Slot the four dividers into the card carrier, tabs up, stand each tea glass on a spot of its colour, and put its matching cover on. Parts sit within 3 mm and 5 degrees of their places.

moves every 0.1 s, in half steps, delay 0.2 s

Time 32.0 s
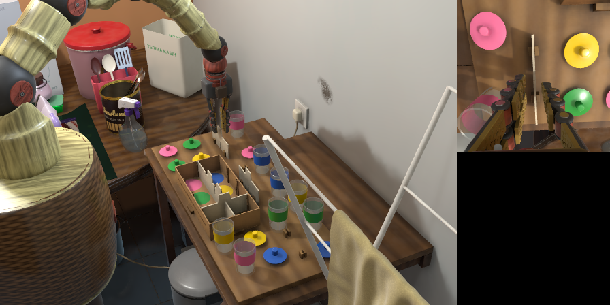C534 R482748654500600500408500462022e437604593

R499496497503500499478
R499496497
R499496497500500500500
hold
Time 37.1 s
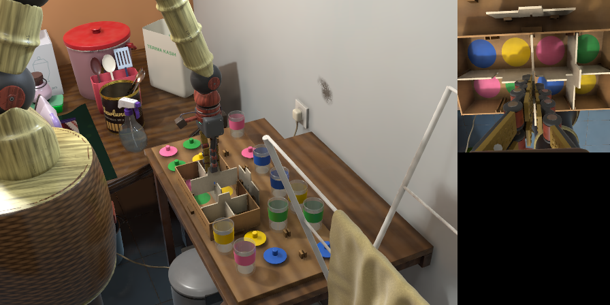C534 R479736581500600500538500407002e443572556

R498510496
R499508497
R498510496
R498508499
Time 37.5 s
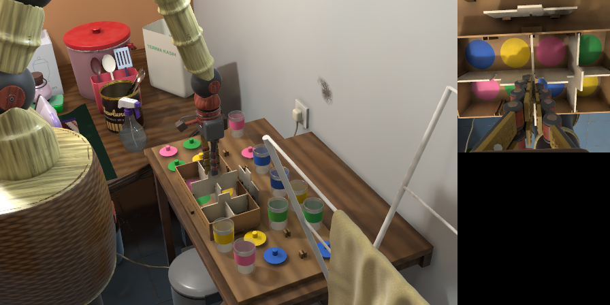C534 R479739580500600500538500407002e444574556

R498508499
R500508500
R499508497
R499510497
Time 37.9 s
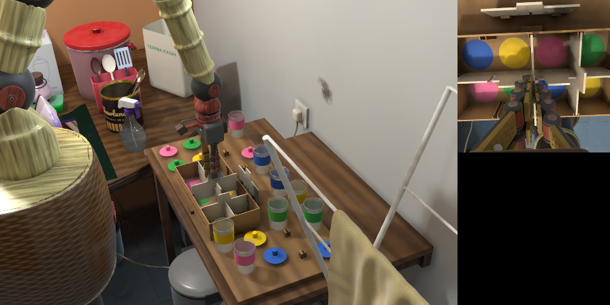C534 R479741581500600500538500407002e445576557

R499508497
R498508496
R498508496
R498510496
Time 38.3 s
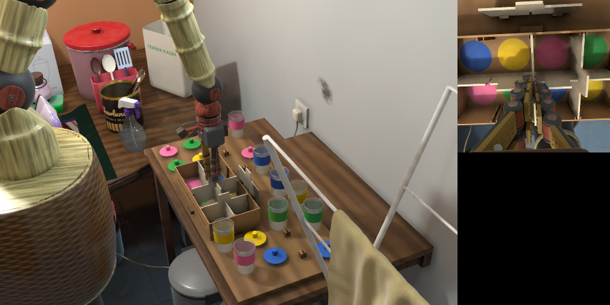C534 R479744581500600500538500407002e446578558

R498510499
R498508499
R498506499
hold
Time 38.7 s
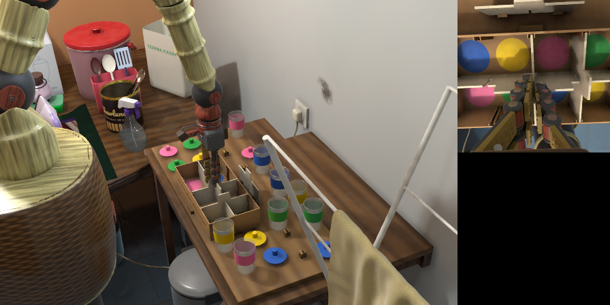C534 R479747581500600500538500407002e447580559

R499496497
hold
hold
hold
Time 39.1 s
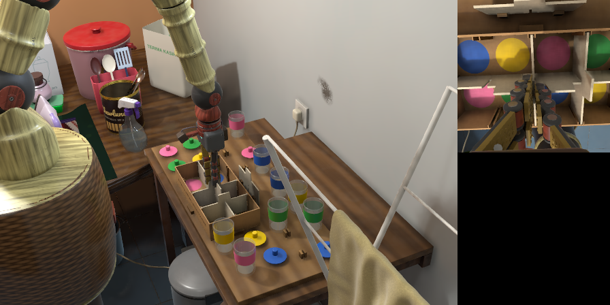C534 R479747581500600500538500407002e447580558

hold
hold
R498496499500500500510
R499496497500498500503
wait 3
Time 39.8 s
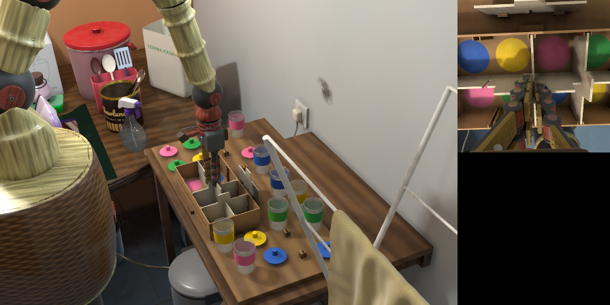C534 R479747580500600500539500408004e447580558

hold
hold
hold
hold
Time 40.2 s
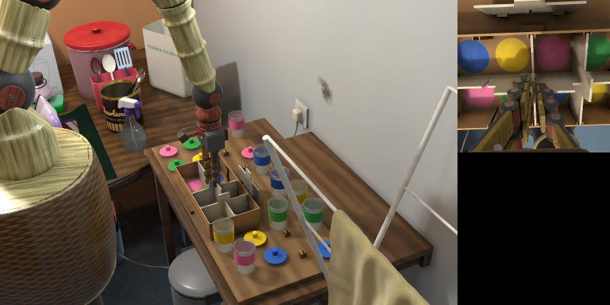C534 R479747580500600500539500408008e447580558

R498478499
R500460500500504500514
R513438505501518498500
R524434507500538500500
R542444515500562500500
R547466518499582502500
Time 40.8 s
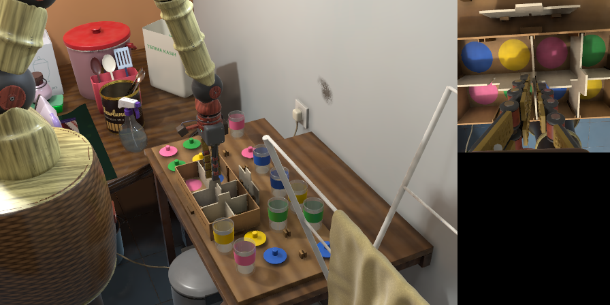C534 R482737582501600501527500404013e444573556

R546482520499592502500
R543488518500594500500
R541492517501596498500
R542496515501596498500
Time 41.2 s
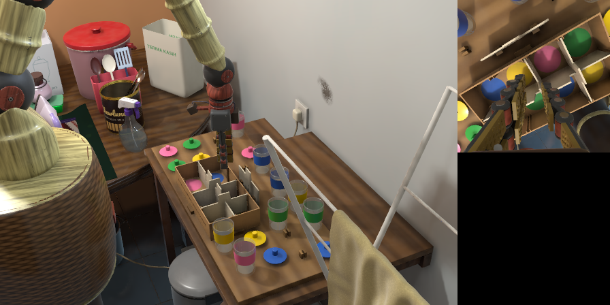C534 R490733585500600500475500403022e446573556

R546500517501596498500
R549506519501590498500
R539514516500566500500
R527516509503540499500
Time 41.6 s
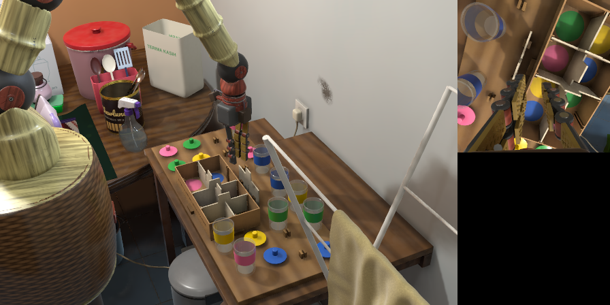C534 R499733589500600500420500440022e450577557

R511510501501518498500
R501500498
hold
hold
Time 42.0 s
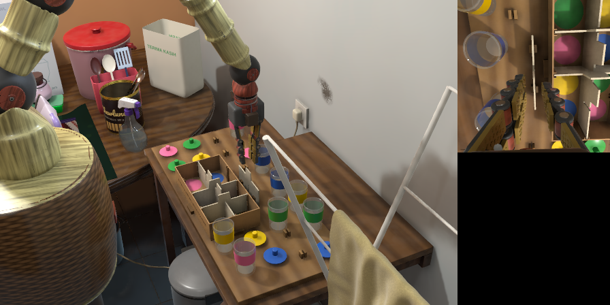C534 R505736591500600500407500462022e452581558

hold
R501512498
R500528500
R498544499
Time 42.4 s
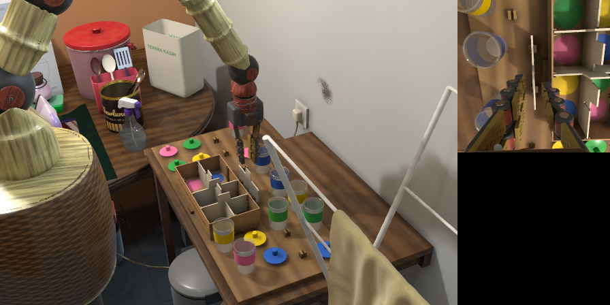C534 R504736591501600500408501462022e452581559

R498548499
R499540497
R498526496
hold
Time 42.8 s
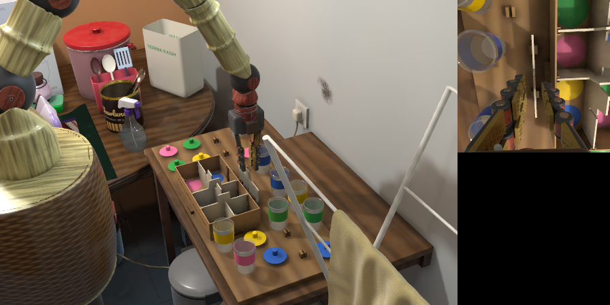C534 R505746592500600500408500462022e455589561

R498500499
hold
R498496499502500501478
R499496497
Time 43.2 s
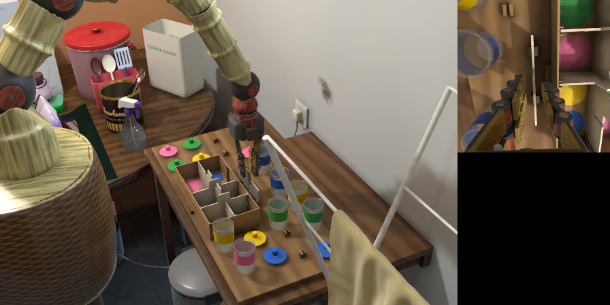C534 R504748592501600500408501462022e456590561

hold
hold
hold
hold
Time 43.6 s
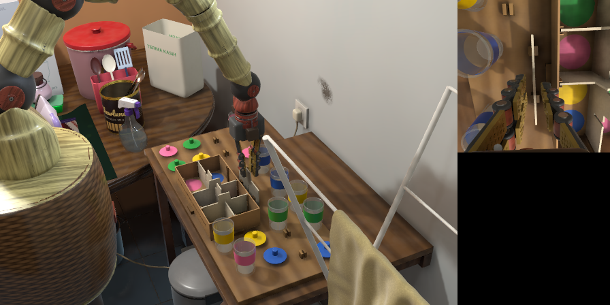C534 R505748592500600501408500462010e456590560

hold
hold
hold
hold
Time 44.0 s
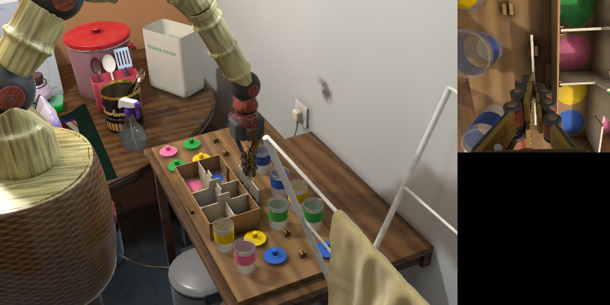C534 R504748592500600501408500462002e456590561

hold
hold
R498480499
R497460498
R493430500501496498500
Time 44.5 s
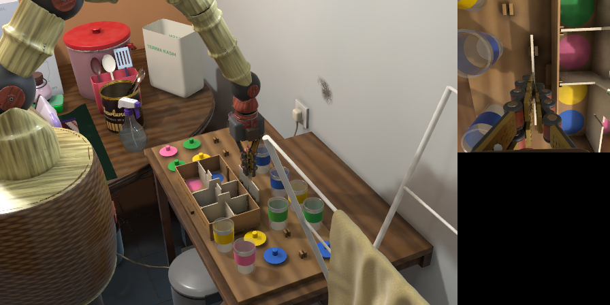C534 R505746592500600501408501462002e456589560

R482412499500486500500
R466410503500464500500
R448422507499440502500
R439446509497422501500
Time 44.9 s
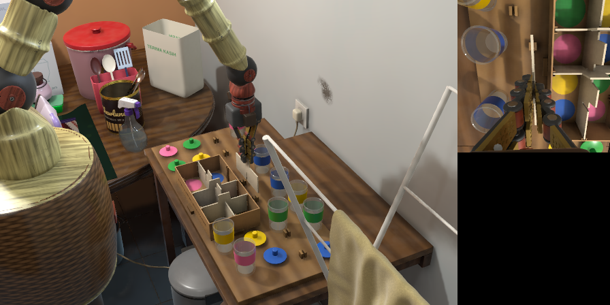C534 R500730592501600502415502447002e449576558

R441464510497412501500
R442482508499408502500
R444490509501408503500
R443496507499408502500
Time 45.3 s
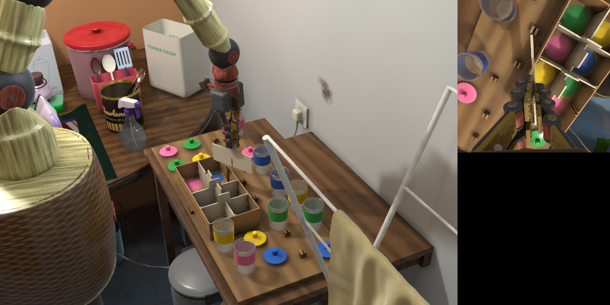C534 R488724595501600501461501408002e441568558

R442502508499408502500
R439512509500414500500
R439524509500426500500
R454528504500450500500
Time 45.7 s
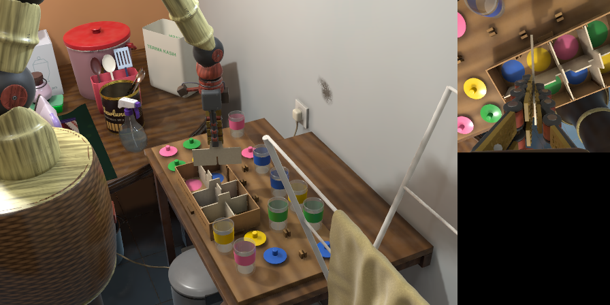C534 R477726597500600500522500402002e436566561

R476524502502474501500
R491514499
hold
hold
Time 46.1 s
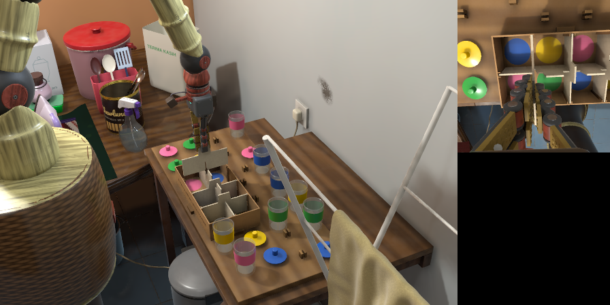C534 R472731598500600501538501408002e435569564

hold
hold
hold
R498500496
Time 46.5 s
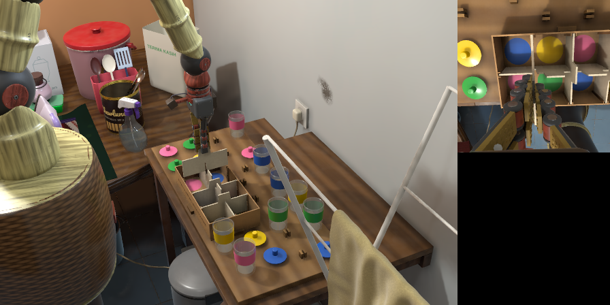C534 R472730598500600501538501408002e435569563

R499504495
R499508495
R499508497
R498508499
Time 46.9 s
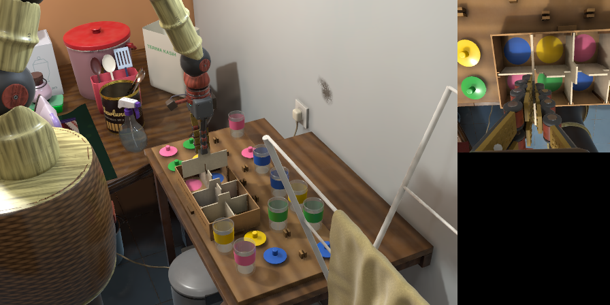C534 R472732598500600501538501408002e435570564

R498508499
R498508496
R498508496
R498508496
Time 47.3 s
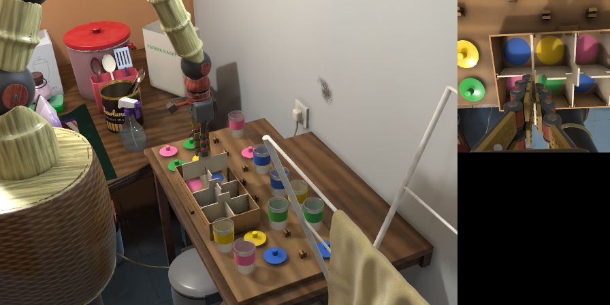C534 R472734598500600501538501408002e436572565

R498510499
R498510499
R499508497
R499508497
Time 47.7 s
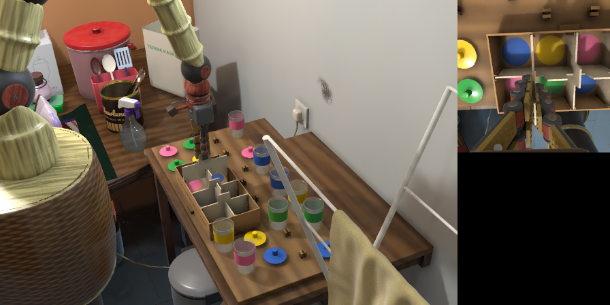C534 R472737598500600500538501407002e437574566

R499508497
R498508496
R498508496
R497510498
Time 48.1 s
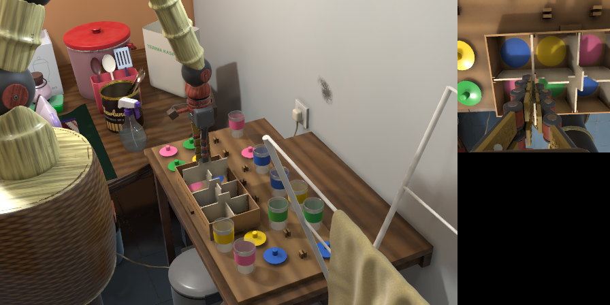C534 R472739598500600501538501407002e438575566

R498510499
R498508499
R499508497
R498508496
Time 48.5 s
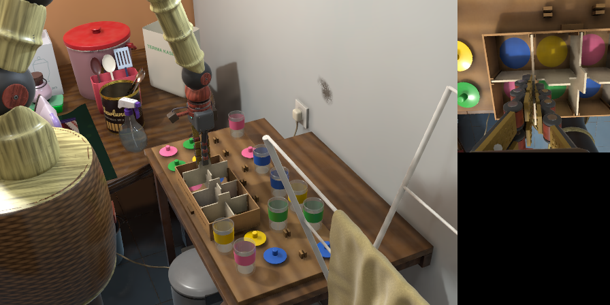C534 R472742598500600501538501407002e439578567

R498510496
R499508497
R499508497
R498508499
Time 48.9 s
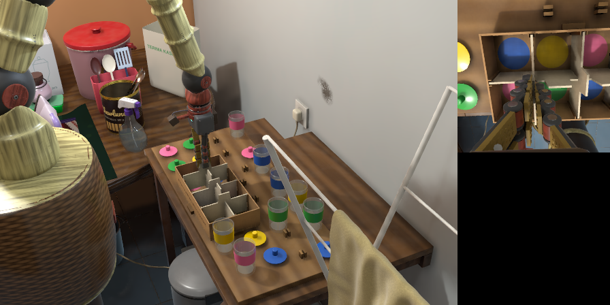C534 R472744598500600501538501408002e440580568

R498510499
R499508497
R498506496
hold
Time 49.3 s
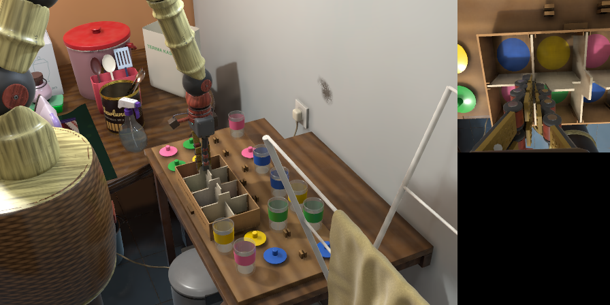C534 R472747598500600501538501408002e440582569

R499496497
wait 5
R497496498500500500510
R497496498500500500503
hold
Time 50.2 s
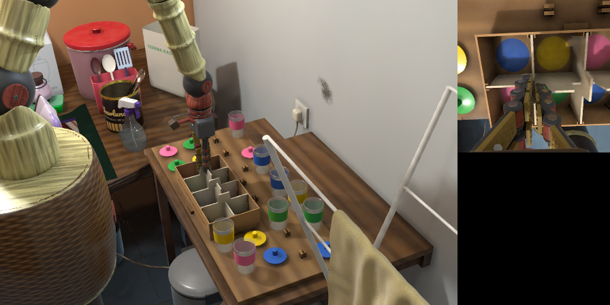C534 R472747598500600501538501407002e440582569

hold
hold
hold
hold
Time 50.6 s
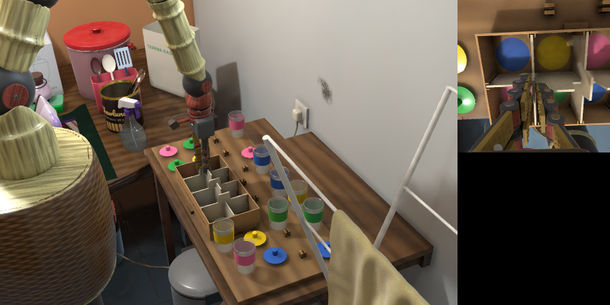C534 R472747598500600500538501407011e440582569

hold
hold
R499482497
R501466498500500500540
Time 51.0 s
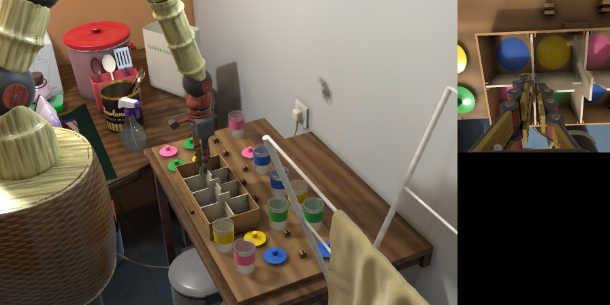C534 R472747598500600500538501407008e440582569

R509444496500500500540
R521434491500502500540
R554432487500504500540
R583442480500506500540
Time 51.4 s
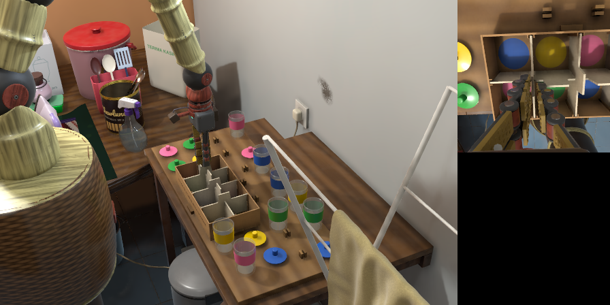C534 R475736597500600501537501407009e438575565

R608458476500510500540
R616474474500514500540
R619486474498514499540
R617492473498514499535
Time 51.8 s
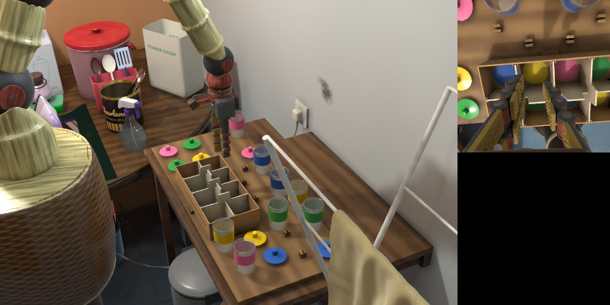C534 R494729593500600501531501405034e445573559

R610500473498512499500
R602508475501512498500
R585516480
R566520482499506497500
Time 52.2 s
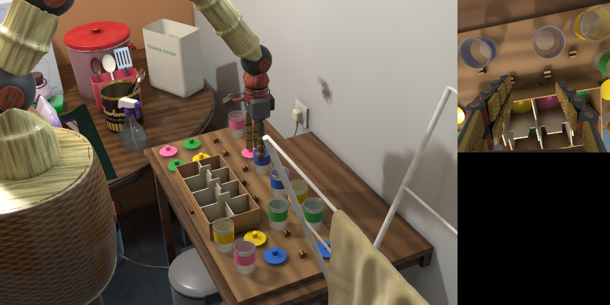C534 R519730588499600501522501402069e456581555

R539522488
R520518493
R504510498
hold
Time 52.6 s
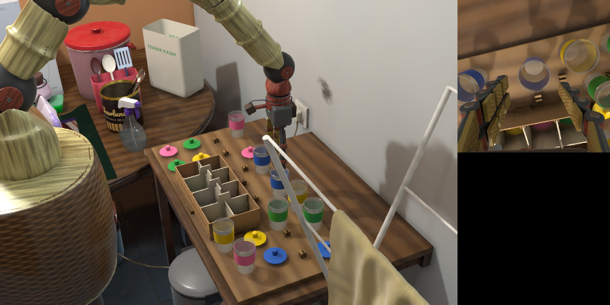C534 R527734586499600500520500402069e462588554

R497496498501500498500
R499496497
hold
hold
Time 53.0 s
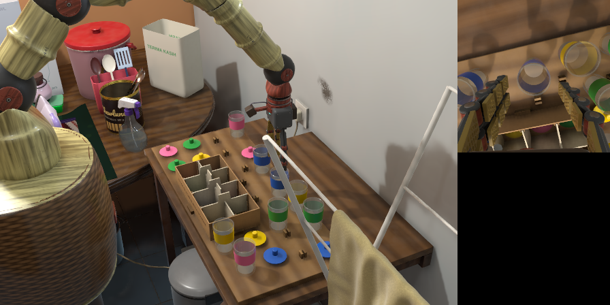C534 R527735586500600500520500402069e462588554

R498510499
R498522499
R498536496
R499538497
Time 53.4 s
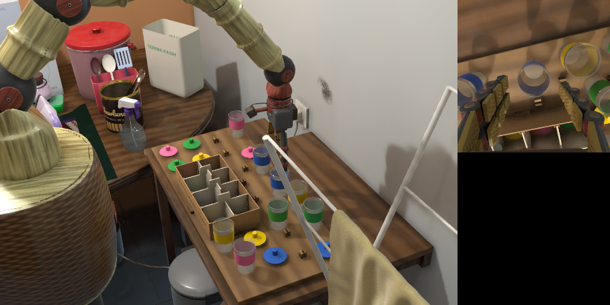C534 R527738586500600500520500402069e463591554

R498534496
R498520499
R498508496
R498500496
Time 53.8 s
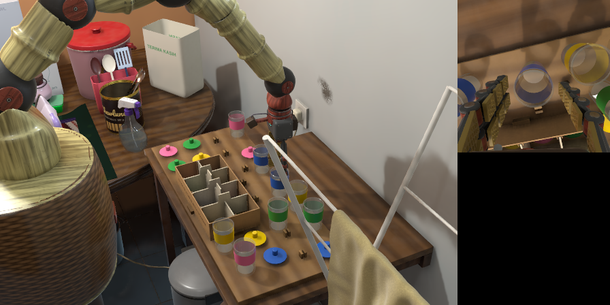C534 R527745586500600500520500402069e465596555

hold
R498494499500500500481
R498496499
hold
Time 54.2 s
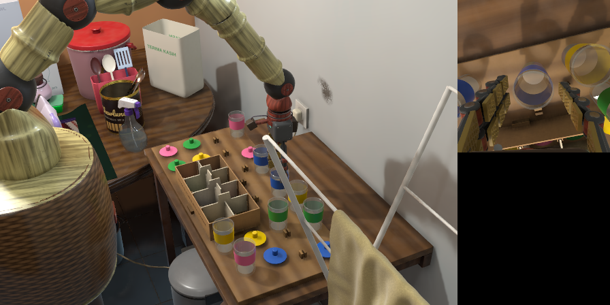C534 R527745586500600500520500402069e465596555

hold
hold
hold
hold
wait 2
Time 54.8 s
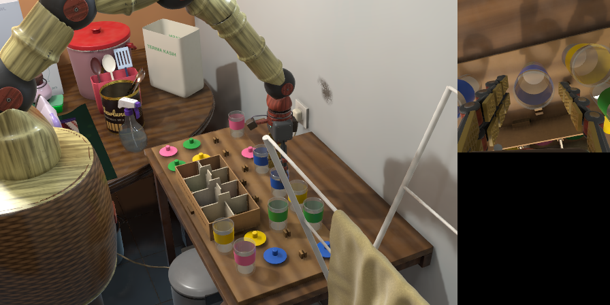C534 R527745586500600500520500402069e465596555

hold
hold
hold
hold
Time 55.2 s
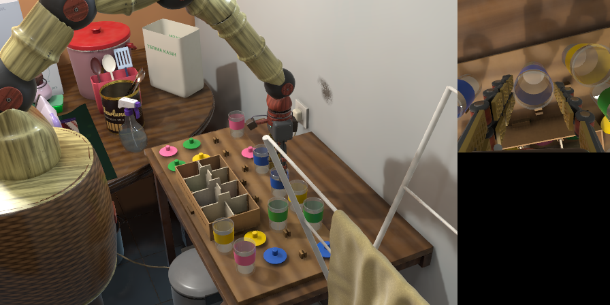C534 R527745586500600500520500402055e465596555

R499498497500500500493
R499498497500500500504
hold
hold
hold
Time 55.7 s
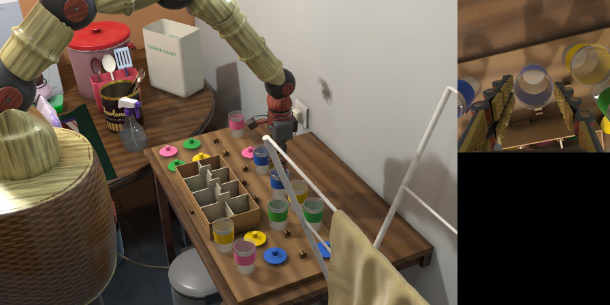C534 R527745586500600500520500402055e465596555

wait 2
R497480498
R493460496
R477432492501498498500
R453418482502494501500
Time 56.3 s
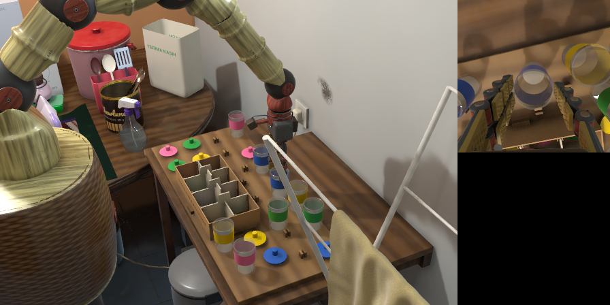C534 R527742586500600500520500402055e464594555

R422414471500488500500
R396424464499480502500
R380438459499474502500
R375450456498472503500
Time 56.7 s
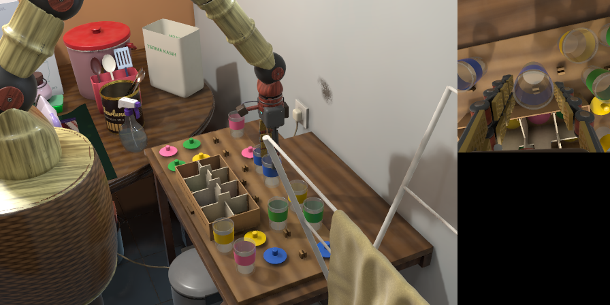C534 R516728583501600501526500403055e453575550

R374462455498472503500
R380470457498472503500
R393480462499478502500
R412488468499484502500
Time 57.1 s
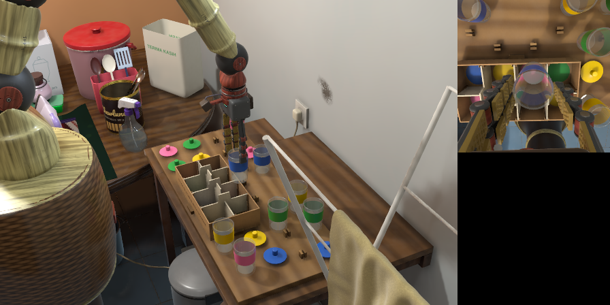C534 R488719573501600500546500411055e439561546

R437500478498490503500
R462504485499494502500
R482506492
hold
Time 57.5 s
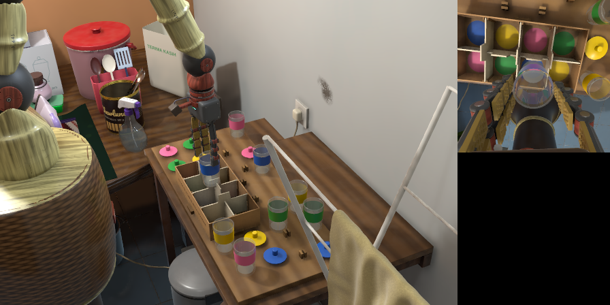C534 R475718569501600500553499415055e433557544

hold
hold
hold
R499512497499500502500
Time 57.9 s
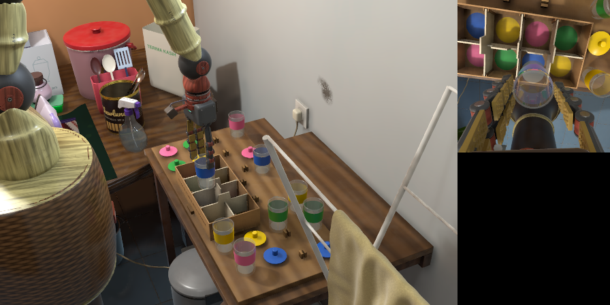C534 R474719569500600500554499416055e433557544

R499530497
R499552497
R499564497
R498570496
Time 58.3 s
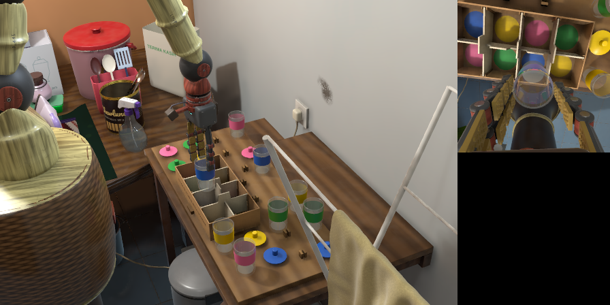C534 R474725569499600499554499416055e437561546

R496570495
R498558496
R496544495
R498526499
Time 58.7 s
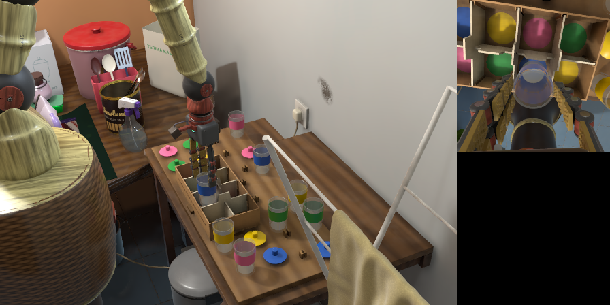C534 R474740568499600499553499416055e444572550

R498516499500500500510
R498506499500500500509
hold
hold
